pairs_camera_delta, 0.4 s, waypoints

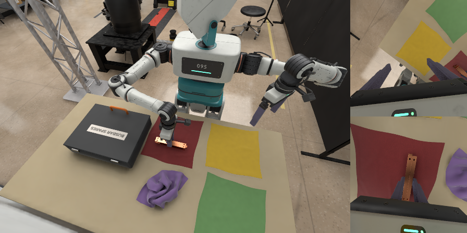R -25 136 839, 2 61 79, -27 77 -58, 27. L 399 -3 703, 2 61 79, -85 43 -31, 128. Base. Camera 780, -2 -61 -79

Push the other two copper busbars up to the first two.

R: position x=+0 y=+4 z=+5 grip=-11 | L: position x=+0 y=+0 z=+0 | base forward=+0 left=+0 turn_left=+0.0
